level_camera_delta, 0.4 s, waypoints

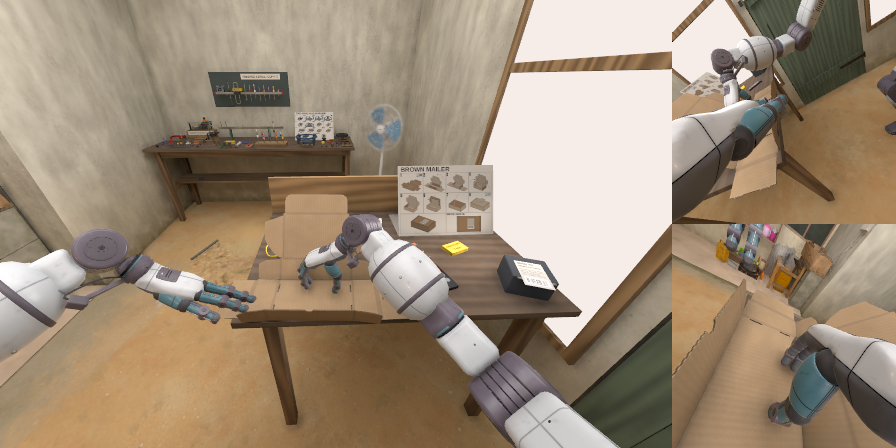R -48 571 558, -1 100 0, -96 -1 28, 70, tips 21 12 153, 30 102 154, 6 103 154. L -338 511 387, 9 100 2, -98 9 -16, 35, tips 73 -128 92, 38 -177 119, 6 -189 126. Base. Head 0 31. Camera 1413, 0 52 85, 100 0 0

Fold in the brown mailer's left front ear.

R502513500499500499499t500501500i500500500m500500501 L445527456502501487499t499500500m500500500 B500500500
